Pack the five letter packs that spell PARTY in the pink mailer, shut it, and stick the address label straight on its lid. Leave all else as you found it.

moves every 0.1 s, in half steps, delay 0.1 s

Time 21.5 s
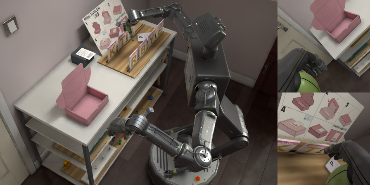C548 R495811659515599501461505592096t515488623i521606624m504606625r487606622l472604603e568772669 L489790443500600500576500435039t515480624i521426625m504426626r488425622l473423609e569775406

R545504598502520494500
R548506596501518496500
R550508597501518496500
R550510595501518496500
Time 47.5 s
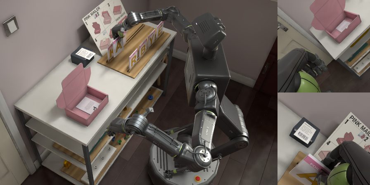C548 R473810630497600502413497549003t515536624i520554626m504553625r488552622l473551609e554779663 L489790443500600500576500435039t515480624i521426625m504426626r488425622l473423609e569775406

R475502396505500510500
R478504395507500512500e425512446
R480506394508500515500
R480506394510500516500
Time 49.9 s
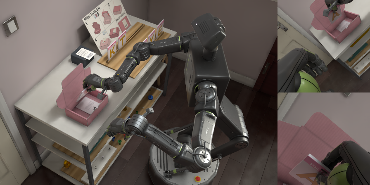C548 R436821539457588523423452541003t515536624i520554625m504553625r487552622l473551609e513788586 L489790443500600500576500435039t515480624i521426625m504426626r488425622l473423609e569775406

R488560507508488509500
R489560507508488509500
R489560507508488509500
R491546508506490508500t500505499i500497499e506518500
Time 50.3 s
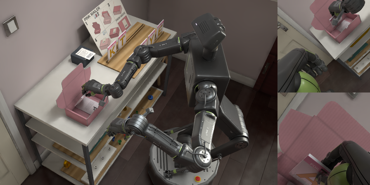C548 R433835540450583524423445532003t515536624i520554625m504553625r487552622l473551609e515796586 L489790443500600500576500435039t515480624i521426625m504426626r488425622l473423609e569775406

R496522505t501500500i500499500m500499500
R499502504t500498500i500502500m500502500r500502500l500502500
R499496502t500496500i500504500m500505500r500505500l500505500
R504498499496502493500t499500500i500501500m500502500r500502500l500502500
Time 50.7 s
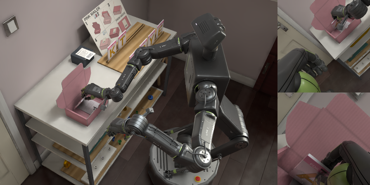C548 R431840540447581524423442528006t516534624i521555626m504554625r487553622l473552609e515796586 L489790443500600500576500435039t515480624i521426625m504426626r488425622l473423609e569775406

R512506495491504483500t500498500i500503500m500503500r500503500l500503500
R517512493486506477500t500492500i500511500m500511501r500511500l498514501
R517514493485508474500t500493500r501511500l500515501
R516514495483508472500t500493500i500511500m500511500r501513500l500512500
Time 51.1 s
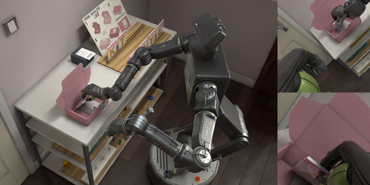C548 R434842539459589519418455535018t515529624i521562626m504562625r487561622l472561609e516796585 L489790443500600500576500435039t515480624i521426625m504426626r488425622l473423609e569775406

R517514493483508472500t500495500i500507500m500507500r500509500l501509500
R516514495485506473500t500493500i500507500m500507500r500509500l500509500e498492485
R516514495485506473500l500507500e496482486
R514508496487506479500e495482488
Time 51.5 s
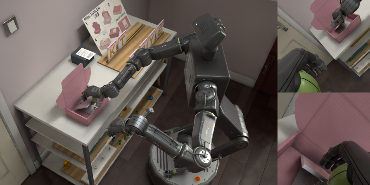C548 R438847537480598510413478543036t515521624i521573626m504572625r487573622l472575610e515795583 L489790443500600500576500435039t515480624i521426625m504426626r488425622l473423609e569775406

R509502499
hold
R501498502500500500500
hold
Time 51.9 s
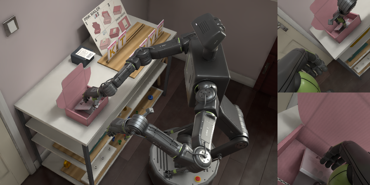C548 R439848536487599507412486546040t515519624i521574626m504574625r487575622l472577609e515794582 L489790443500600500576500435039t515480624i521426625m504426626r488425622l473423609e569775406

hold
hold
R508452502495502490500e490466505
R516408509489504480500e483440520
R528398532491504483500e485442550
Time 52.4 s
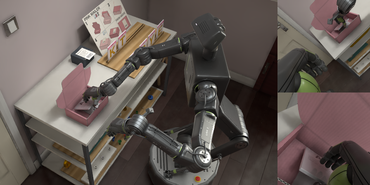C548 R440841536492600504412491547040t515519624i521574626m504574625r487575622l472577609e513787585 L489790443500600500576500435039t515480624i521426625m504426626r488425622l473423609e569775406

R539416556493502488500
R546436575496500493500
R551448587t500501500
R556460590
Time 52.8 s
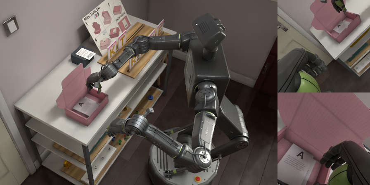C548 R448825548500600500412500548040t515519624i521574626m504574625r487575622l472577609e513782604 L489790443500600500576500435039t515480624i521426625m504426626r488425622l473423609e569775406

R560470591e524492599
R561482594
R563488595i500499500m500499500r500499500l500499500
R563494595
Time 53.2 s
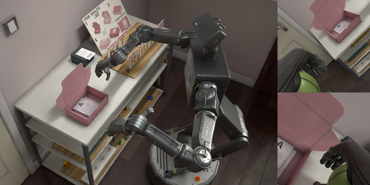C548 R461819568499600500412500548039t515520624i521574626m504574625r487575622l472577609e519781626 L489790443500600500576500435039t515480624i521426625m504426626r488425622l473423609e570775406

R563496595t500501500i500498500
R563500595i500499500e561496588
R564498593r500499500
R564496593
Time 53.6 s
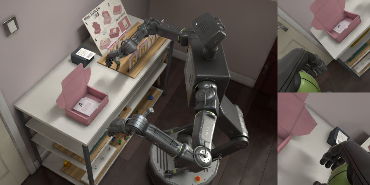C548 R474818588499600500412500548037t515521624i521573626m504573625r488574622l472576609e533781646 L489790443500600500576500435039t515480624i521426625m504426626r488425622l473423609e570775406

R564496593l500499500
R564500593
R562500592
R559504593
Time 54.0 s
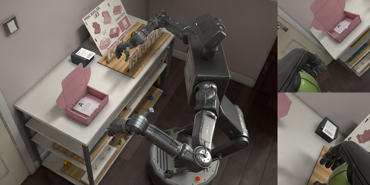C548 R487818608500600500412500548037t515521624i521573626m504573625r488573622l472575609e553779662 L489790443500600500576500435039t515480624i521426625m504426626r488425622l473423609e569775406

R558512591m500499500
R557520593
R551522585
R532514552
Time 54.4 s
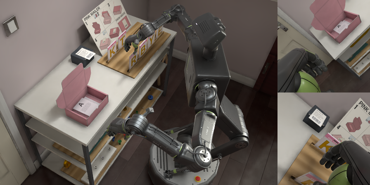C548 R499821628500600500412500548037t515521624i521573626m504572625r488573622l472575609e579774671 L489790443500600500576500435039t515480624i521426625m504426626r488425622l473423609e569775406

R512504516
hold
hold
hold
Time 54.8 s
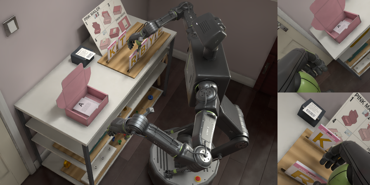C548 R502823632500600500412500548037t515521624i521573626m504572625r488573622l472575609e582773671 L489790443500600500576500435039t515480624i521426625m504426626r488425622l473423609e569775406

hold
R501498502
hold
hold
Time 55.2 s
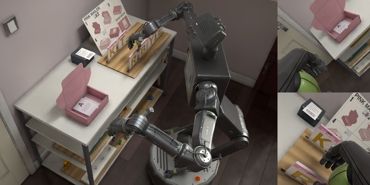C548 R502823633500600500412500548037t515521624i521573626m504572625r488573622l472575609e582773671 L489790443500600500576500435039t515480624i521426625m504426626r488425622l473423609e569775406

hold
R498520499498500499500t500502500i500498500m500499500r500495500l500495500
R497540497498502499500t500506499i500496499m500498499r500493500l500493500
R495550496t500505500i500494500m500495500r500495500l500495500
R495546496t500504500i500495500m500495500r500495500l500495500
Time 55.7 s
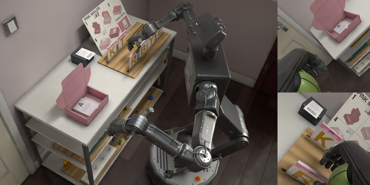C548 R501828632500600500413501549031t515524624i521570625m504571625r488568622l472570609e580774671 L489790443500600500576500435039t515480624i521426625m504426626r488425622l473423609e569775406

R499530498t500503500i500496500r500495500l500495500
R501512498t500503500i500495500m500495500r500495500l500495500
R500502500t500504500i500495500m500495500r500494500l500494500
R502500501i500495500m500495500r500495500l500494500
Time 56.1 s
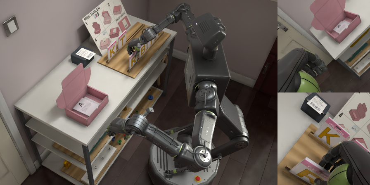C548 R500834631500600500413501549022t515528624i521564625m504565625r488563622l472564609e579776671 L489790443500600500576500435039t515480624i521426625m504426626r488425622l473423609e569775406

R502502501t500504500i500495500m500495500r500495500l500494500
Rt499504500i500495500m500495500r500494500l500494500
Rt499504500i500495500m500495500r500494500l500494500
R502500501t500504500i500494500m500495500r500494500l500495500
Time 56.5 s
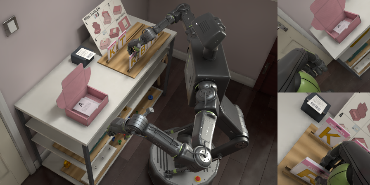C548 R500835632500600500413500549011t515532624i521558626m504559625r487556622l472557610e579776671 L489790443500600500576500435039t515480624i521426625m504426626r488425622l473423609e569775406

Rt500504500i500494500m500495500
R502498501t500501500i500494500m500495500r500499499
R502496501t500502499i500498499m500500499r500498499l500497500
R502490501t501507498i500497498m500500499
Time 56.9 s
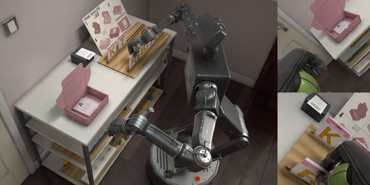C548 R500835632500600500413501549005t515533625i521553626m504553626r487553622l472553609e579776671 L489790443500600500576500435039t515480624i521426625m504426626r488425622l473423609e569775406

R501458498t501512496i500496497m500499498r500499500
R496424493t501514496i500497498r500499500
R488408478t501515496i500495497m500497499l501499499
R476412457502500501500t501512497i499492497r501498499e438498490
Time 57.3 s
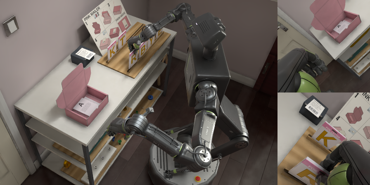C548 R500824630500600500413500549003t515536624i521554626m504554624r487552622l472551610e577774671 L489790443500600500576500435039t515480624i521426625m504426626r488425622l473423609e569775406

R459434437505500506500i499490496
R444460422505500510500
R440486415507500512500
R439496412508500515500e393518446
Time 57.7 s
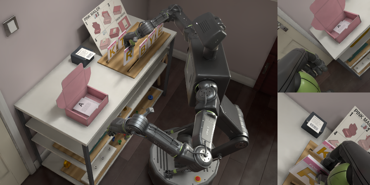C548 R490812616495600502413494549002t516536624i521554626m504553624r488551622l473550609e555777663 L489790443500600500576500435039t515480624i521426625m504426626r488425622l473423609e569775406

R439502412508500515500
R439502412510500516500
R439502412510500516500t500511496i500491497m500497499r499500500l500501500
R439504412508498515500
